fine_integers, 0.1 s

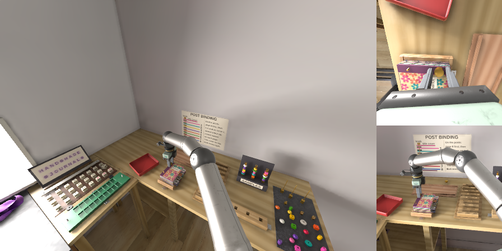R 715 179 80, 0 0 -100, 88 -47 0, 33. Base. Camera 23 139 735, 88 -11 -46, -12 -99 0
71491,17946,7960,-26877,-16180,-4,3280,0,0,0

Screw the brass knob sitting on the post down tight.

71485,17907,7928,-22261,-22109,17,3279,-12,8,-1
